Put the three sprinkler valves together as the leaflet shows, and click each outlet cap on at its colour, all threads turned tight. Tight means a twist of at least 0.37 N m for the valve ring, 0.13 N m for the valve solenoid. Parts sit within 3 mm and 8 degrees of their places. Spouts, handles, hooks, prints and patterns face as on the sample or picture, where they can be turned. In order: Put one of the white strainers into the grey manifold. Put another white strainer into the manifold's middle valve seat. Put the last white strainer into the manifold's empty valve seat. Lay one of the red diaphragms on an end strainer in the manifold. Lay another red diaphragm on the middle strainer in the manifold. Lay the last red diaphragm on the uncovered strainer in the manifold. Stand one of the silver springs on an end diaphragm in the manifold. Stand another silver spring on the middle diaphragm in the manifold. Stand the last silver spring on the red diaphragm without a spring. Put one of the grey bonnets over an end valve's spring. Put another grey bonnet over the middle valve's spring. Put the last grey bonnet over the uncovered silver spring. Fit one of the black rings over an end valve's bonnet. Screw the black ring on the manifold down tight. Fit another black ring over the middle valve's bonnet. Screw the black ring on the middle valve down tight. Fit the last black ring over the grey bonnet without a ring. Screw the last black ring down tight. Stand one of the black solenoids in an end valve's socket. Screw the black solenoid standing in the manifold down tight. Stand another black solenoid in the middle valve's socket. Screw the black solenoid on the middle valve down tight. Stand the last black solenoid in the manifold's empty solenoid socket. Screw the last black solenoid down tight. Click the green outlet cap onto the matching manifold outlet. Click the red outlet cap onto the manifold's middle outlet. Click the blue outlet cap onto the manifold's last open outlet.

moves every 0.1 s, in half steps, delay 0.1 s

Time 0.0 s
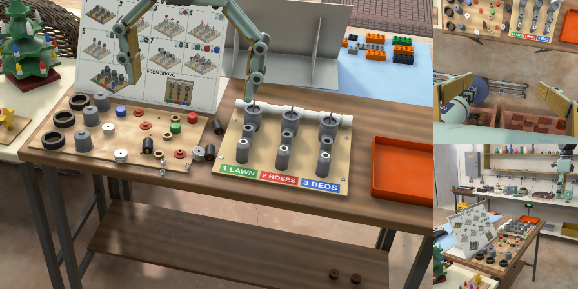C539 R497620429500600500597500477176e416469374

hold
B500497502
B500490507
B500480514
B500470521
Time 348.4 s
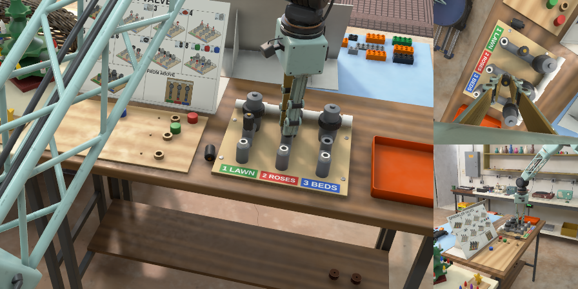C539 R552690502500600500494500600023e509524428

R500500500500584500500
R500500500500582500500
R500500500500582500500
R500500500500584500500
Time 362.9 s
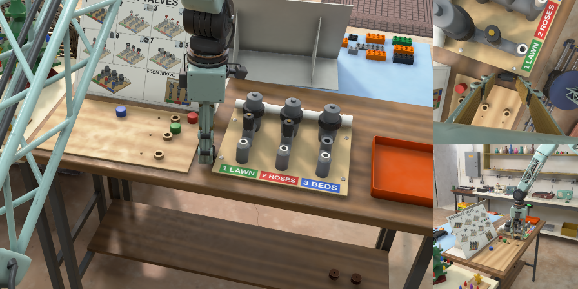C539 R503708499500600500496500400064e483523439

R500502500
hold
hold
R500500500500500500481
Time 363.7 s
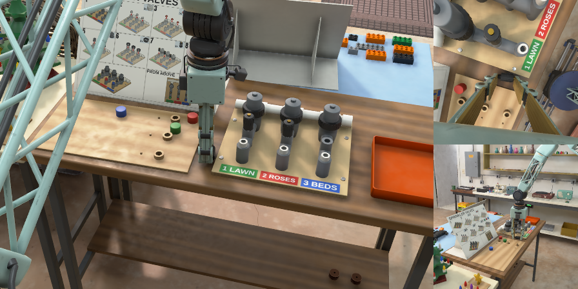C539 R503709499500600500496500400049e483524440

hold
R500488500500500500496
R497476501500498500500
R483462503500484500500
R465460505500466500500
R440468510500442500500
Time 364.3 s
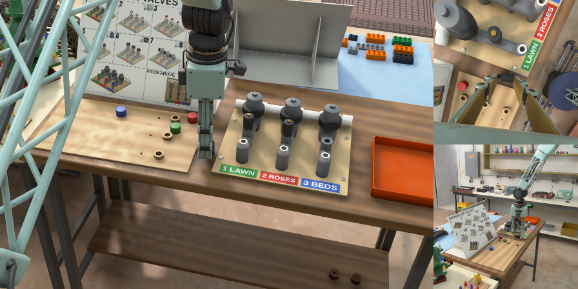C539 R502704499500600500500500400049e482521438

R422478512500424500500
R412492513497414501500
R412496513497412501500
R413498514499412502500
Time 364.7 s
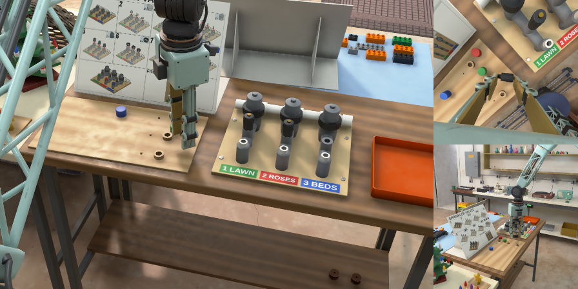C539 R487699502501600500549500413049e471516438

R413500514501412503500
R413500514501416503500
R415504512501422503500
R423510511499438502500
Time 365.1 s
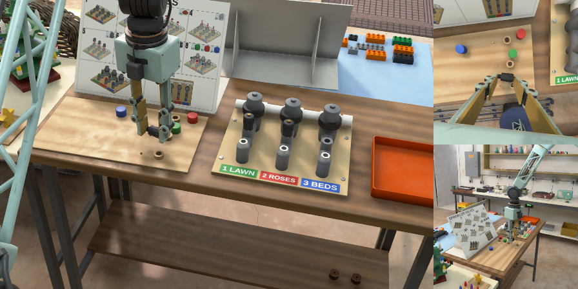C539 R469699505501600500591499459049e459516440

R437518511501458503500
R459526506501478503500
R479530503
R494526501
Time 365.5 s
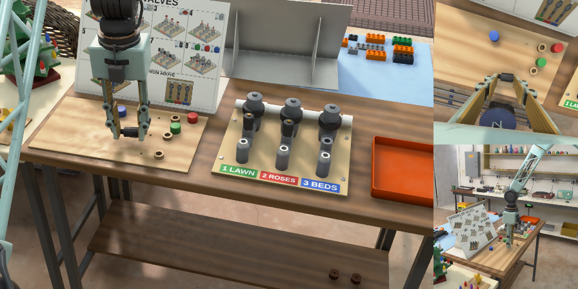C539 R456702507501600499600499492049e450519443

R500518500
R501508498
R500504500
hold
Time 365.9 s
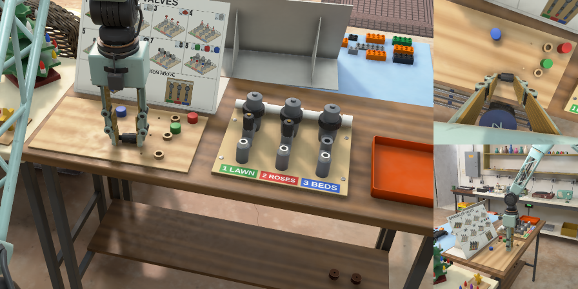C539 R455707507500600500600500492049e451522445

hold
R500500500500500500513
hold
hold
hold
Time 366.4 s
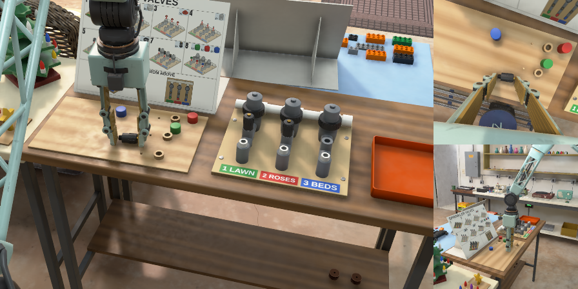C539 R455707507500600500600500492062e450522445

R500496500
R500486500
R500470500499506502500
R502454501497520505500
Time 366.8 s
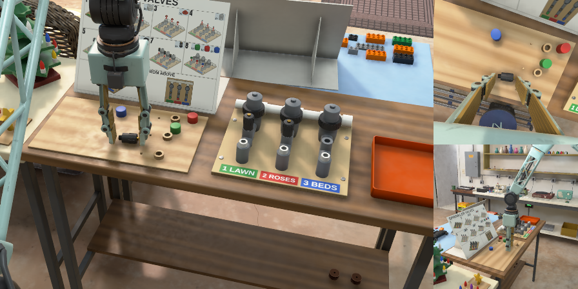C539 R455705507500600500600500492062e450521444

R504442501493540514500
R506436502489560524500
R508438503483574532500
R508442503480578537500
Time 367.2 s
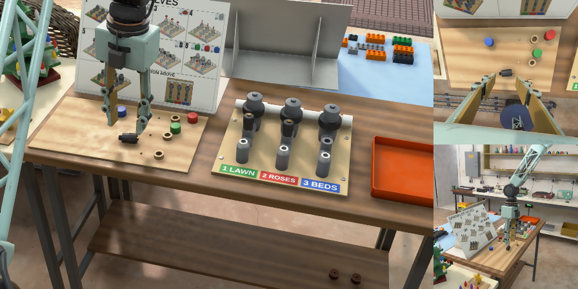C539 R456693507489599497591509460062e455515440

R508448506478576543500
R508450506476572546500
R509464508475570548500
R508488510473566551500
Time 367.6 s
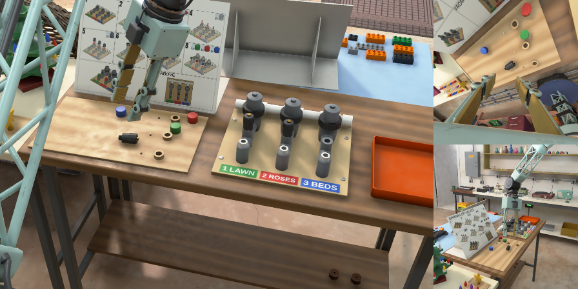C539 R457682508460591495553519417062e470515437

R508518510470562552500
R508542506470556552500
R506554502471548546500
R506558499477538538500
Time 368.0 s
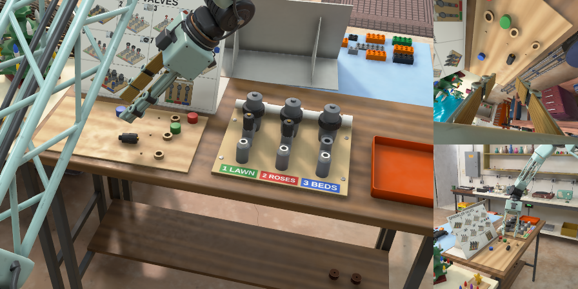C539 R458686509431573501508509401062e489528441

R504548498487524527500
R503536499495512514500
R501520498499504504500
hold
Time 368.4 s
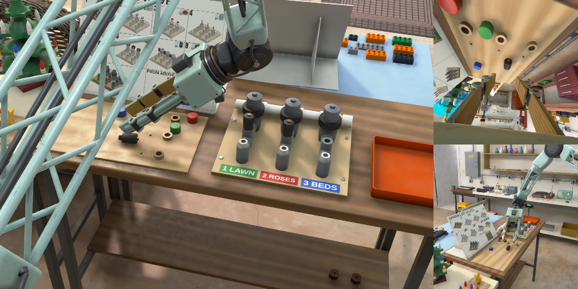C539 R459695509421561506493500400062e500543445

hold
hold
hold
R500508500500500500477
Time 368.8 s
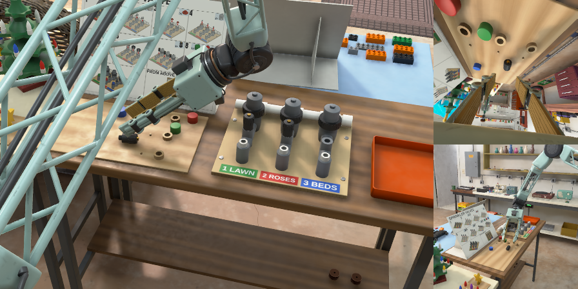C539 R459695509421561506492500400062e500544446

R499520502
R499534502
R500542500
R500540500
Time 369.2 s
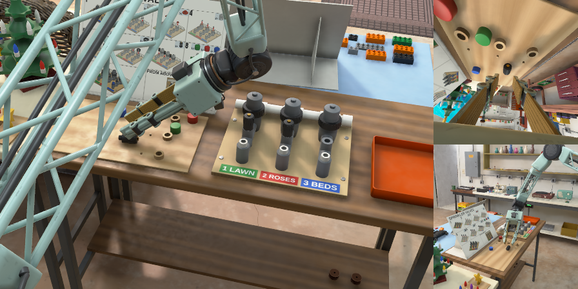C539 R459700509421561505493500400039e501547447

R500534500
R500522500
R500514500
R500508500
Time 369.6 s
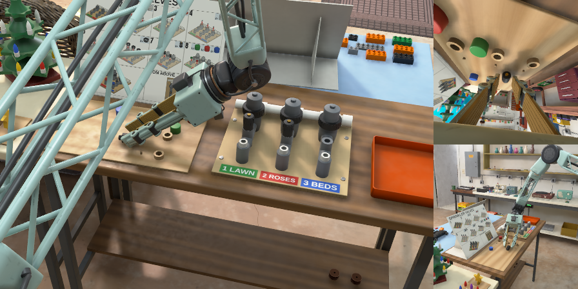C539 R459706509421561506493500400039e502553449

R500504500
hold
hold
R500500500500500500482
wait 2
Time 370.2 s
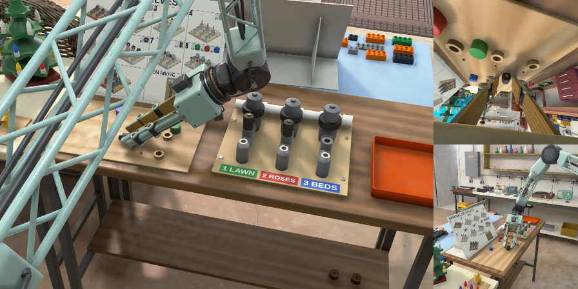C539 R459707509421561506493500400039e502553450

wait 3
R500500500500500500496
hold
hold
R503490499504496498500
R507478500509492497500
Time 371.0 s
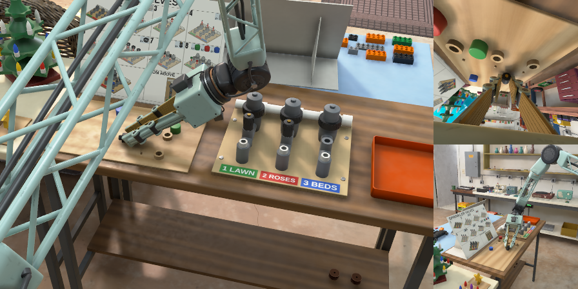C539 R459707509421561506493500400023e502553450

R526462498521484497500
R548454494530478498500
R574452490541470496500
R593456488549462495500
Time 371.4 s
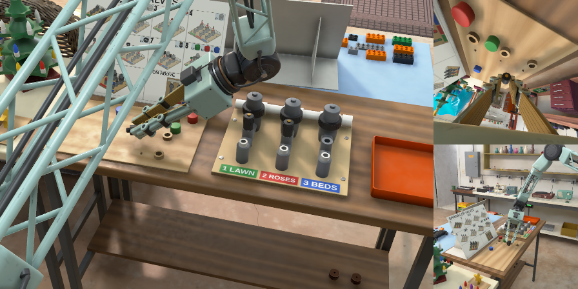C539 R466699508422562507505518402023e504548446

R602458489554458495500
R602462489557456495500
R594468489558454493500
R592468489557454490500
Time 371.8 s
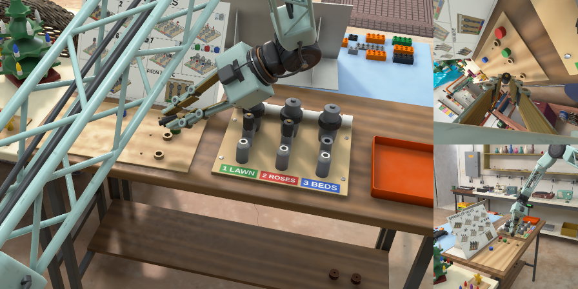C539 R487690506422562509534554423023e515544438

R590468491556452489500
R589468490556452489500
R588470492556450489500
R586470490556450489500
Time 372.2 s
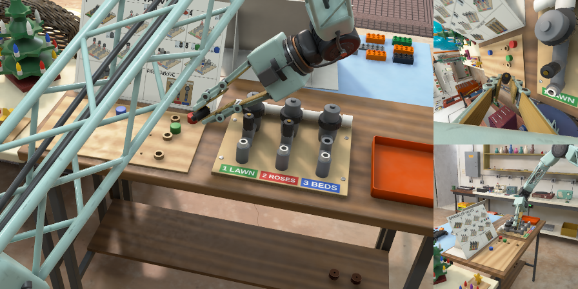C539 R506684503424565508559574467023e523542432

R586472490554450488500
R588478492554450488500
R589484493554450488500
R590490491551448489500
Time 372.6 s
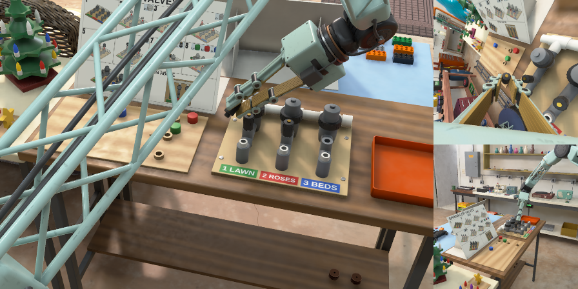C539 R525678502427568507568571521023e531542427

R592494489549448487500
R593498490549448487500
R598500491549448487500
R599502489548448486500
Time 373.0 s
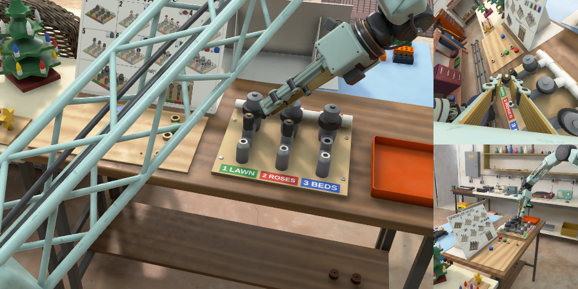C539 R544677499430571505555549567023e538547423

R603506490548446486500
R605508491546448485500
R599520489541452486500
R586530490534460489500
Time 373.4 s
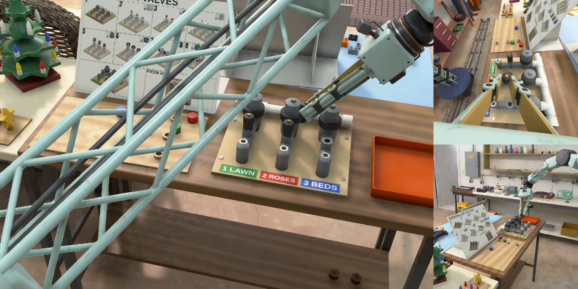C539 R566677497435576504526517595023e547556420

R565540493524470492500
R546542497516480494500
R522538500508490496500
R509528501
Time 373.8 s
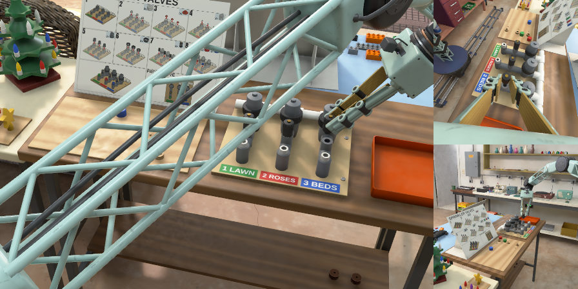C539 R579685496438578503506501600023e554568419

R500516500
hold
hold
hold
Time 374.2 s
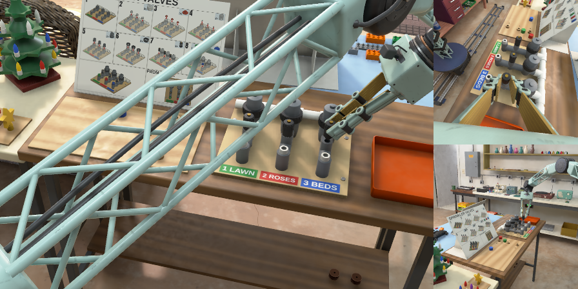C539 R579688495438579504506500600023e554570419

hold
R501504503
R502510501
R500514500
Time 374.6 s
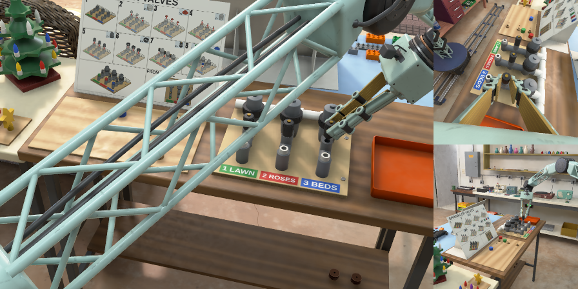C539 R579688496438579503506500600023e554570420

R500512500
R500512500
R500510500
hold
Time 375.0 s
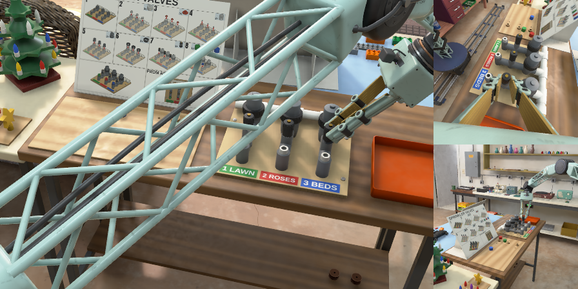C539 R579691496438578503506501600024e555572420

R500500500
hold
hold
hold
hold
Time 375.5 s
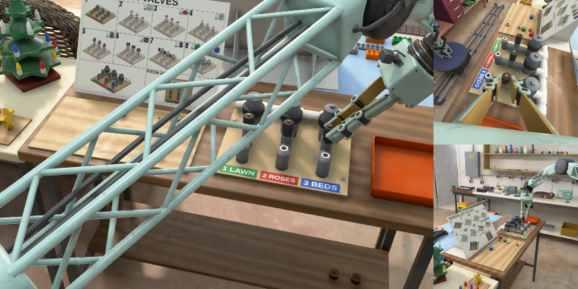C539 R579691496438579503506501600023e555572420

hold
R502500501500500500511
hold
R500500500501500498500
R500500500
hold
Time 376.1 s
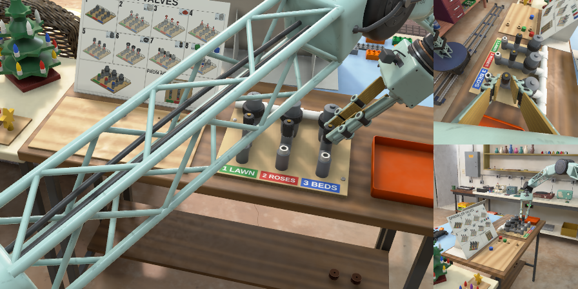C539 R579691496438579503506500600035e555572420

R499498502501500488500
R494496501498500477500
R490492501497500464500
R493496500496500459500
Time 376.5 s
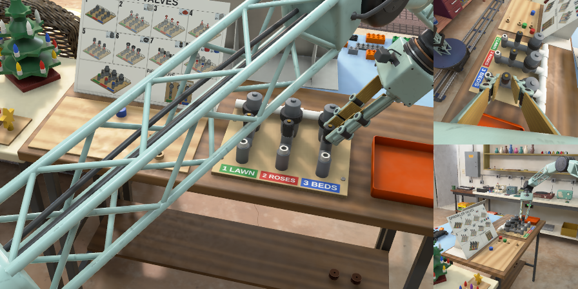C539 R579691496444583504506500600035e552565420

R491494499497500454500
R490494501496494452500
R489494502498474453500
R491494503501448455500
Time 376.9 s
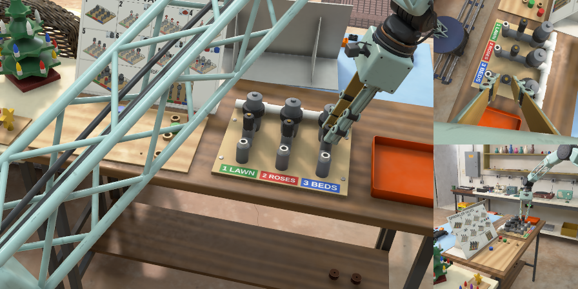C539 R577690496470595503506499600035e538543421

R492496502505428460500
R493498500506420466500
R496500499505424479500
R497500501501436491500
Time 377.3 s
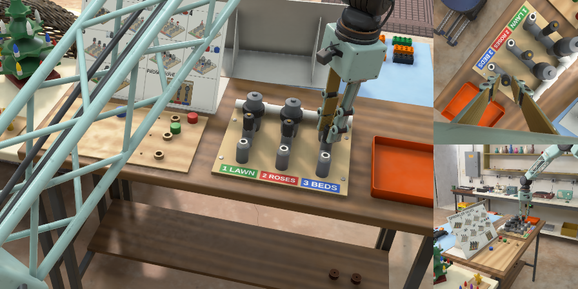C539 R575690496496600500461499592035e524530423

R502500501498460499500
hold
hold
hold
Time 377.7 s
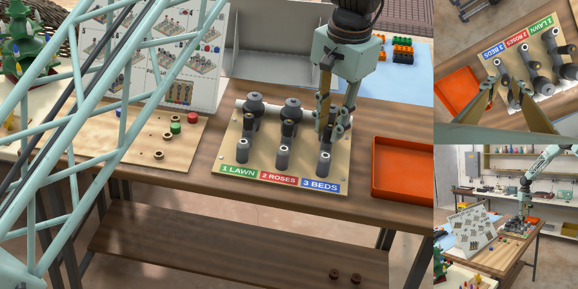C539 R575690496500600500434500575035e522529423

R501500498500500500484
hold
hold
hold
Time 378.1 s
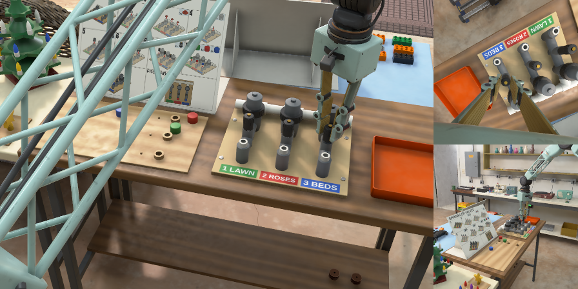C539 R575690496500600500434500575024e522529423

hold
hold
R500500500500506500494
R500500500500530500500
R500500500500554500500
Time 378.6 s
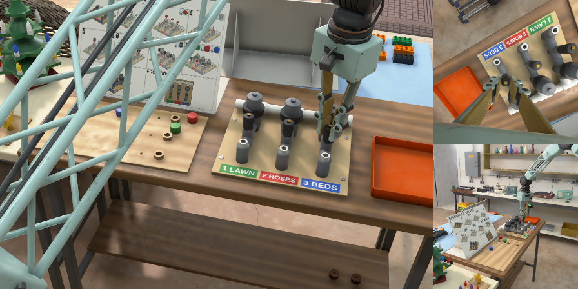C539 R575690496500600500437500578023e522529423

R500500500500572500500
R500500500500580500500
R500500500500582500500
R500500500500582500500
